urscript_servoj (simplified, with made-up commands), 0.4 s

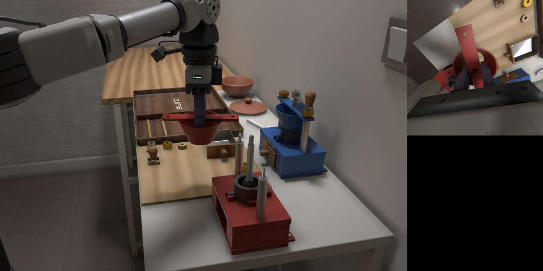R joints 42 100 -83 97 -79 96 -125, 758 65 1032, 0 0 -100, -1 100 0, 26. Torso joints 665. Camera 810 -624 1328, -6 90 -44, 100 6 -1
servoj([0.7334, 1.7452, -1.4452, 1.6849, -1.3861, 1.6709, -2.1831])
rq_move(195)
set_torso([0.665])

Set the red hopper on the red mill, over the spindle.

servoj([0.7265, 1.8397, -1.4312, 1.4528, -1.3175, 1.7349, -1.8128])
rq_move(254)
